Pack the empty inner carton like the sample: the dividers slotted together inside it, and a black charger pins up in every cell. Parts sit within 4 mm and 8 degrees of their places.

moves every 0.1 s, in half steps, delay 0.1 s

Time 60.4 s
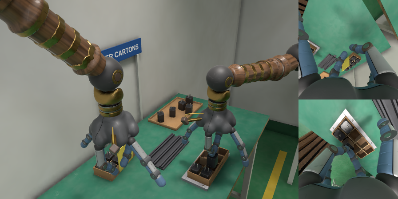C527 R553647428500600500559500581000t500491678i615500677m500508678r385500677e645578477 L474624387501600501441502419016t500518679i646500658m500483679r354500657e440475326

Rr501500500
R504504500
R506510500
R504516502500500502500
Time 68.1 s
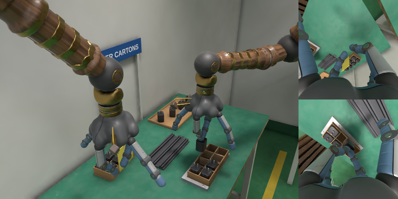C527 R545640439500600500558500581000t500493678i615500677m500509678r384500677e639572487 L474624387501600501441502419016t500518679i646500658m500483679r354500657e440475326

R503542474t500507496i499500500m501490494r501500500
R502528494t500508495m501488493
R504508500t500510494m500486491
Rt500508495m500488493
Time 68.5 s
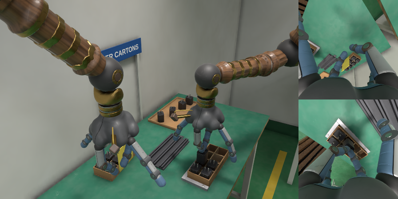C527 R545647434500600500559500581000t500493678i614500677m500509678r385500677e637575482 L474624387501600501441502419016t500518679i646500658m500483679r354500657e440475326

R502498500t500505497m500492495
R502502500i501500500
R502514500t500506497
R502528500r499500500
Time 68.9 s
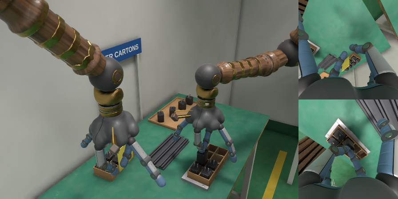C527 R545648434500600500559500581000t500492678i615500677m500510678r385500677e638575482 L474624387501600501441502419016t500518679i646500658m500483679r354500657e440475326

R502534498
R502532498
R502524500t500507496m500490495
R504516500t500506496m500491495
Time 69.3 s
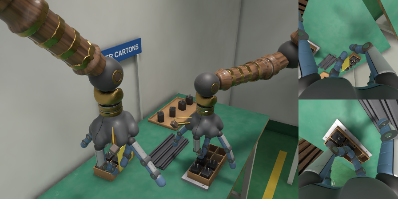C527 R545655434500600500559500581000t500493679i615500677m500510678r384500677e638576480 L474624387501600501441502419016t500518679i646500658m500483679r354500657e440475326

Re494498504
hold
hold
R502502500t500504498m500494497
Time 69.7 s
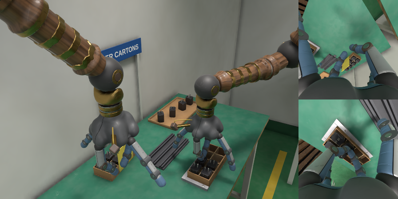C527 R545656434500600500559500581000t500493678i615500677m500510678r384500677e638576481 L474624387501600501441502419016t500518679i646500658m500483679r354500657e440475326

R502504500t500502499m500498499
Rt500499500m500501500
Rt500499500m500501500
Rt500498500m500502500
R504494500t500498500m500503500
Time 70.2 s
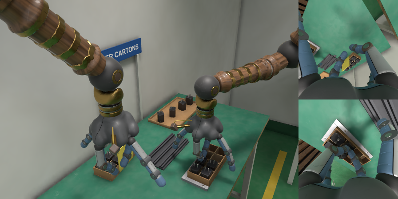C527 R545657434500600500559500581001t500491679i615500677m500511679r384500677e638576481 L474624387501600501441502419016t500518679i646500658m500483679r354500657e440475326

R502474504502498500500t500493500i506500497m500506500r494500497
R498454512502496500500t500493500i516500491m500506500r484500491
R487460538500492500500i520500488m500504500r480500488
R477476569500488500500i520500487r480500487e487474538
